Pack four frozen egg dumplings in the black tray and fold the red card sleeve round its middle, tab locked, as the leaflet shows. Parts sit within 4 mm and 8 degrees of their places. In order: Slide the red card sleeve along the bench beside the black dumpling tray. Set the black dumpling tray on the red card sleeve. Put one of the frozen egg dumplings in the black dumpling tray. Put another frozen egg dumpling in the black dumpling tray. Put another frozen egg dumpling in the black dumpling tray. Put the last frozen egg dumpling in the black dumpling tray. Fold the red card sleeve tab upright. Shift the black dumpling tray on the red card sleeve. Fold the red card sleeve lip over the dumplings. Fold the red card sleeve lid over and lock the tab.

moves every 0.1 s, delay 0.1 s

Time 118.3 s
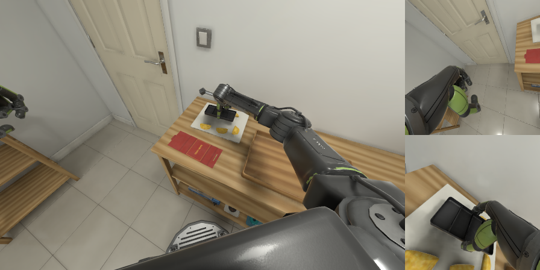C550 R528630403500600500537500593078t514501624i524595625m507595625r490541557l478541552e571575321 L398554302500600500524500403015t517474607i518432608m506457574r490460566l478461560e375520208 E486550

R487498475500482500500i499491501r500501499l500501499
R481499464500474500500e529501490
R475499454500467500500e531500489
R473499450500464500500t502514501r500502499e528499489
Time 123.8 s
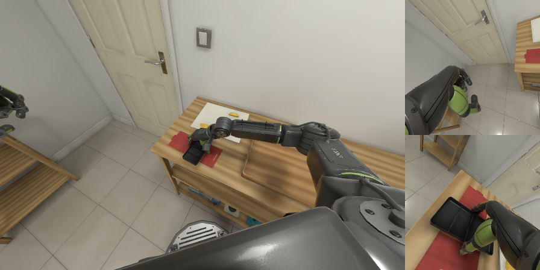C550 R497643349500600500413500550096t515491624i524603625m507603625r490541563l479539557e589580313 L398554302500600500524500403015t517474607i518432608m506457574r490460566l478461560e375520209 E486550

Rr500500502
R501498499
R501491499r500499501l500501501
R501484499
R500480500
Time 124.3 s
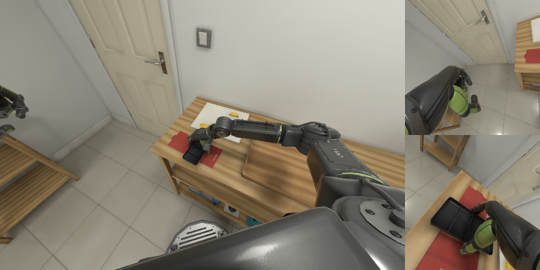C550 R497641349500600500413500550096t515491624i524603625m507603625r490540566l479539559e589579313 L398554302500600500524500403015t517474607i518432608m506457574r490460566l478461560e375520209 E486550

R500481499
R501489499
R501496499
hold
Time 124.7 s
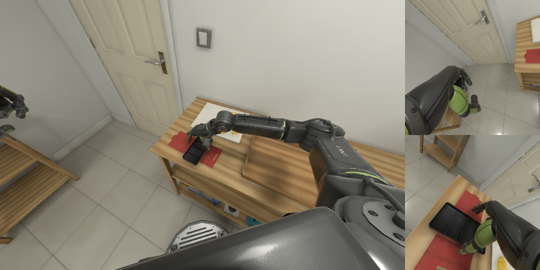C550 R497635349500600500413500550096t515491624i524603625m507603625r490540566l479539559e590577313 L398554302500600500524500403015t517474607i518432608m506457574r490460566l478461560e375520209 E486550

hold
R501499500
Ri498500500m499493500
Rt500498500i496501500m498468493
R501499499t500497500i493502499m498447472
Rt500497499i493503498m500451455
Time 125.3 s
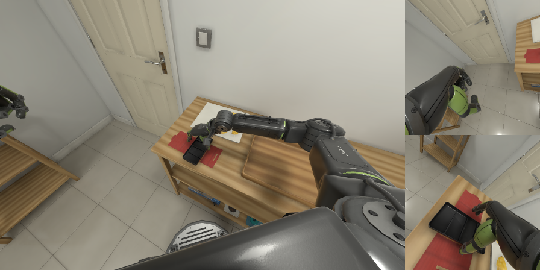C550 R497635349500600500413500550088t515490624i521603625m505582622r490540566l479539559e590577313 L398554302500600500524500403015t517474607i518432608m506457574r490460566l478461560e375520209 E486550

Ri497502499m500473461
Ri498502499m500492476
Ri498500500m501498493
Rm500500495
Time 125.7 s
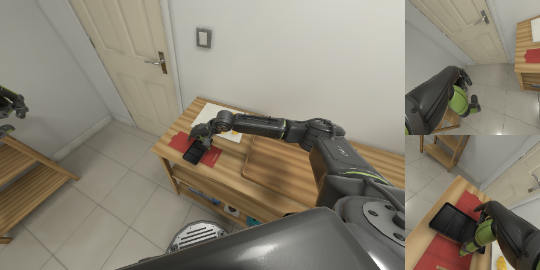C550 R497635349500600500413500550071t515488623i517606624m506544577r490540566l479539559e590577313 L398554302500600500524500403015t517474607i518432608m506457574r490460566l478461560e375520209 E486550

Ri499500500
hold
hold
hold
R502497500t500515501i500484501
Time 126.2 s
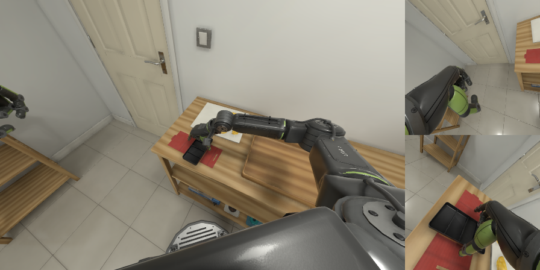C550 R497635349500600500413500550072t515488623i515606624m506544574r490540566l479539559e590577313 L398554302500600500524500403015t517474607i518432608m506457574r490460566l478461560e375520209 E486550

R505496502t501517499i500483500
R513496506t500516496i500485496
R521497510t500512489i500487483
R530498515500499500500t501511485i501489484
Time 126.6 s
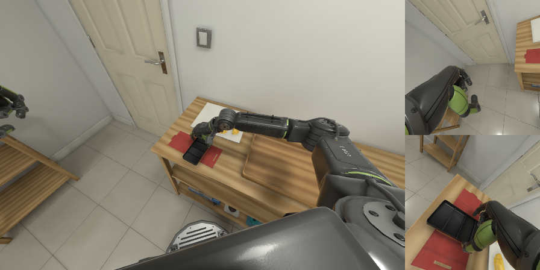C550 R502634352500600500413500550041t515508619i515584619m506544574r490540566l479539559e593575312 L398554302500600500524500403015t517474607i518432608m506457574r490460566l478461560e375520209 E486550

R536499518500498500500t500507492i500496495
R539499519500498501500t500505495i500499500m500500499r500500499l500500499
R540499520500498500500t500502497i500499498m501500500r499500500l500500501
R539500520500498500500t500501499i501498497l500499500
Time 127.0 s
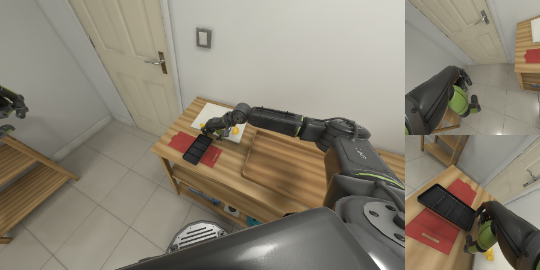C550 R518634360500600499412500547030t516516609i516578611m506544574r490540565l479539559e601572308 L398554302500600500524500403015t517474607i518432608m506457574r490460566l478461560e375520209 E486550

R539499520501498500500t500503500i501496498m500500498r500501498l500500498
R539499520t500499500i500502500m500500501r501500500l501500500e510494494
R540499520500498500500t500501499i500500499m499500500
R539499520500498500500t500499498i499502499m500500502r500500502l500500502
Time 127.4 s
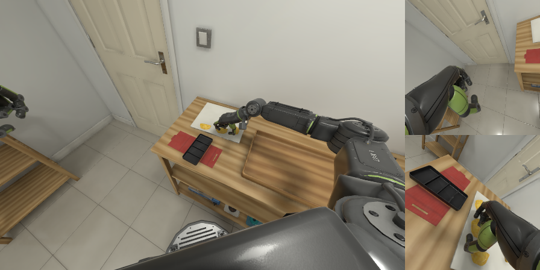C550 R534634369499600500410499545029t516517608i516577609m506544574r491540565l479539559e605570305 L398553302500600500524500403015t517474607i518432608m506457574r490460566l478461560e375520209 E486550

R539499519500498499500i500500499
R535499517
R529500515501499500500
R521505511501499500500
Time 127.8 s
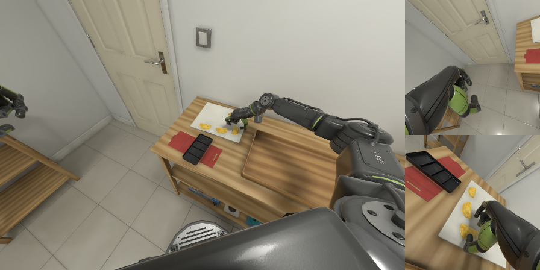C550 R549634377499600500410499543029t516516607i516577608m506544575r490540566l478539560e606571304 L398553302500600500524500403015t517474607i518432608m506457574r490460566l478461560e375519209 E486550

R513510506
R506510502
R502507500
hold
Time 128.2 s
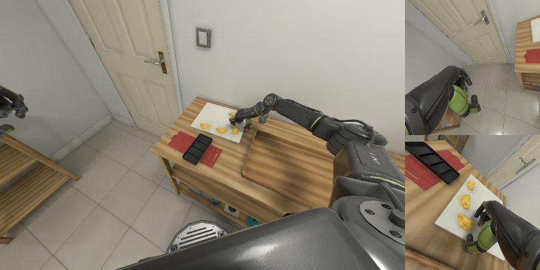C550 R553638379499600500409499542029t516516607i516577608m506544575r490540566l478539560e604573304 L398553302500600500524500403015t517474607i518432608m506457574r490460566l478461560e375519208 E486550

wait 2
R500499499
hold
R498501500
R496502500
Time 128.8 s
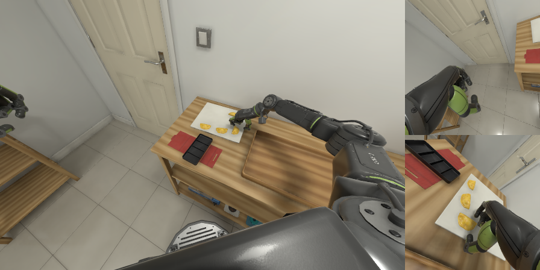C550 R552639379500600500409499542029t516516607i516577608m506544575r490540566l478539560e604573305 L398553302500600500524500403015t517474607i518432608m506457574r490460566l478461560e375519209 E486550

R496503500
R497503500
R498503500
R499504500
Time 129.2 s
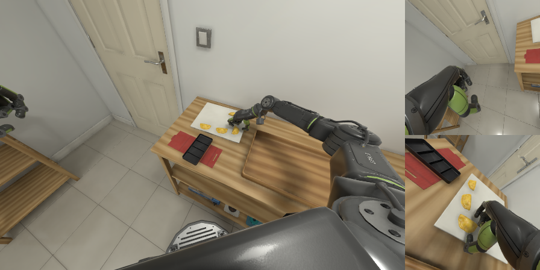C550 R551640380500600500409500542029t516516607i516577608m506544575r490540566l478539560e603574305 L398553302500600500524500403015t517474607i518432608m506457574r490460566l478461560e375519209 E486550

R500504499
R500504499
R500504499
R500504499
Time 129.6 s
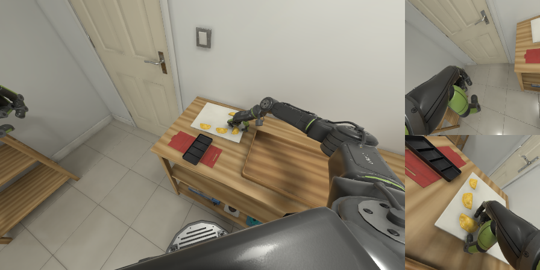C550 R551643380500600500409500542029t516516607i516577608m506544575r490540566l478539560e602575305 L398553302500600500524500403015t517474607i518432608m506457574r490460566l478461560e375519209 E486550

R500504499
R501504499
R501504499
R500504500
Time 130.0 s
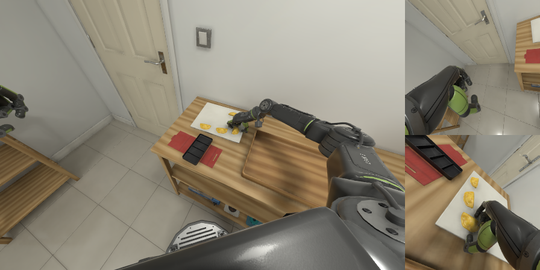C550 R551645380500600500409500542029t516516607i516577608m506544575r490540566l478539560e601576305 L398553302500600500524500403015t517474607i518432608m506457574r490460566l478461560e375519209 E486550

R500504500e497499503
R500504499
R501499499e500502499
hold
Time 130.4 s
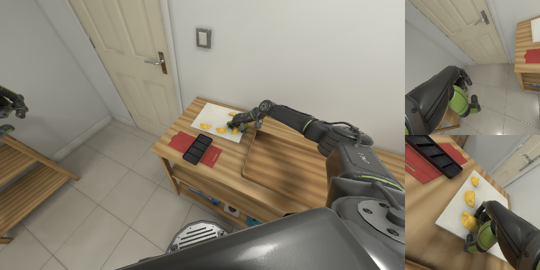C550 R551646380500600500409500542029t516517607i516577608m506544575r490540566l478539560e601576306 L398554302500600500524500403015t517474607i518432608m506457574r490460566l478461560e375520209 E486550

hold
R500499499
hold
hold
R500499499500499500500t502511500i501489500
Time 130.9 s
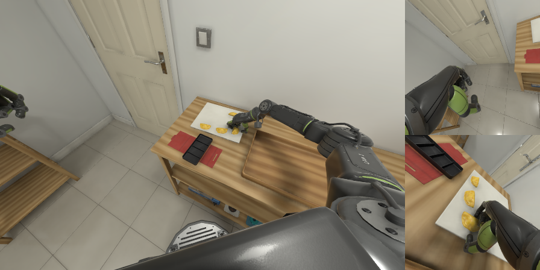C550 R551646380500600500409500542029t516516607i516577608m506544575r490540566l478539560e601577306 L398553302500600500524500403015t517474607i518432608m506457574r490460566l478461560e375519209 E486550

Rt502513500i501488500
R500500499500499500500t502509500i501494500
Rt500500499i500501499m500500498r500500499l501500499
Rt499500498i500499498m500500497r500500497l501500497
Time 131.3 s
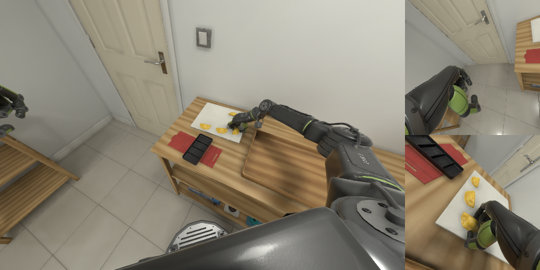C550 R551646380500600500409500541017t517525607i517570608m506544574r490540566l479539560e601577306 L398553302500600500524500403015t517474607i518432608m506457574r490460566l478461560e375520209 E486550

hold
Rt500503499i501496499m500500497r500500497
Rm500500497r500500497l500500497
Rm500500497r500500497
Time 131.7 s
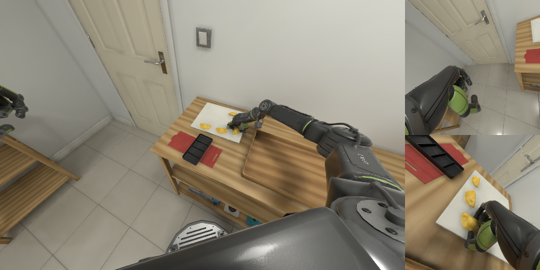C550 R551646380500600500409500541018t516524606i517569607m506544570r490540563l479539557e601577306 L398553302500600500524500403015t517474607i518432608m506457574r490460566l478461560e375519209 E486550

R500495499t501504499m500500497r500500497
R500485499m500500497r500500497l500501498
R500476499i500497499m500500497r500501498
R500473499500501500500
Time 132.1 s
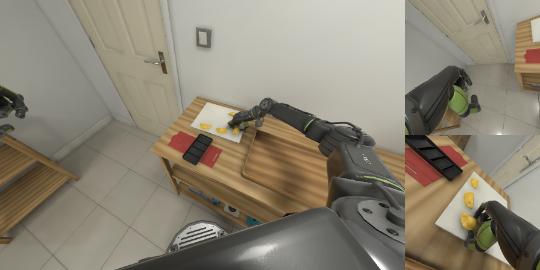C550 R551641379500600500409500541017t517525606i517569607m506544567r490540559l479540554e602575305 L398553302500600500524500403015t517474607i518432608m506457574r490460566l478461560e375520208 E486550

R496476496500504500500m500501498r500501499l500501499
R489485491499510500500
R481493487499516500500
R475497483500520500500i500496499r499501499l500500499
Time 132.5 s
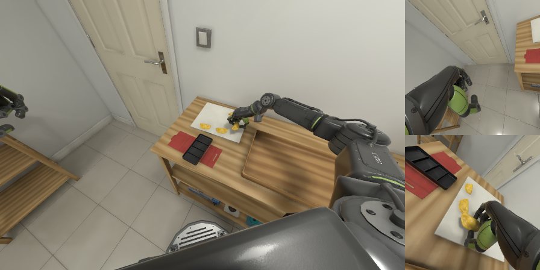C550 R546634377500600499415501553016t517526606i517569607m506545565r490541558l478541553e606571304 L398553302500600500524500403015t517474607i518432608m506457574r490460566l478461560e375520209 E486550

R471498480500523500500
R470499479500525501500
R470499479500525501500
R470499479500526501500
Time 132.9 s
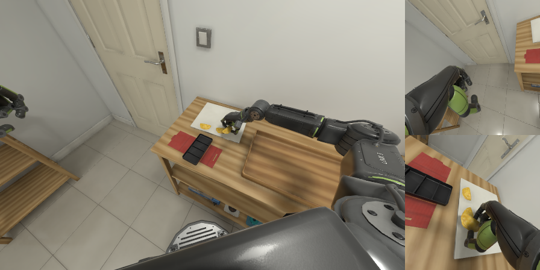C550 R535634369501600500436501577016t517525606i517568607m506545565r490542558l478541552e608570303 L398553302500600500524500403015t517474607i518432608m506457574r490460566l478461560e375519209 E486550

R467500478500528500500t500504499
R460500474499534500500
R454499471499540500500
R452498469500542500500
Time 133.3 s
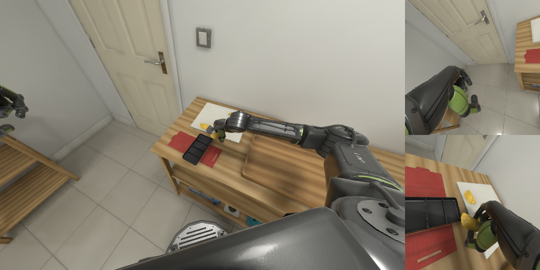C550 R517634357500600499484501599016t517526606i517568607m506545565r490542558l478541552e594581309 L398553302500600500524500403015t517474607i518432608m506457574r490460566l478461560e375519209 E486550

R453499469501541500500
R458500471500537499500e428526513
R466503476499531499500e436519506
R477511483499522499500e454515499
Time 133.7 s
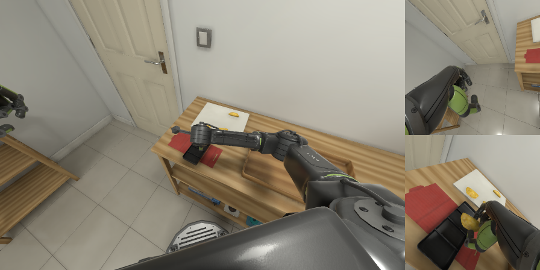C550 R499634346499600500538500593016t517526606i517568607m506545565r490542558l478541552e567592314 L398554302500600500524500403015t517474607i518432608m506457574r490460566l478461560e376519209 E486550

R487517490500513500500e473513495
R495516495500506500500e487508496
R500510498
hold
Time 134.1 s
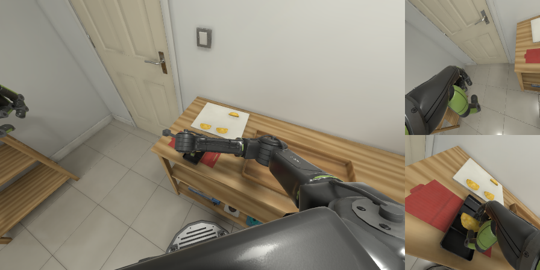C550 R495641343500600500549500587016t517526606i517568607m506545565r490542558l478541552e559596312 L398553302500600500524500403015t517474607i518432608m506457574r490460566l478461560e375519209 E486550

hold
hold
R501500500
R501502500
R502504500
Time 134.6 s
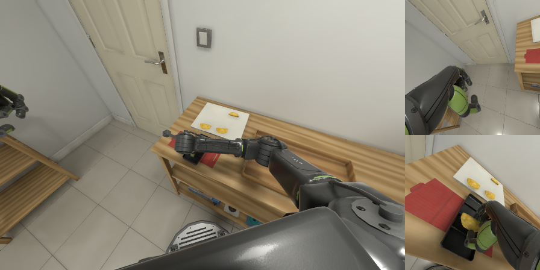C550 R495641343500600500549500587016t517526606i517568607m506545565r490542558l478541552e560596312 L398554302500600500524500403015t517474607i518432608m506457574r490460566l478461560e375519209 E486550

R501505500
R501505500
R501504499
R501504499
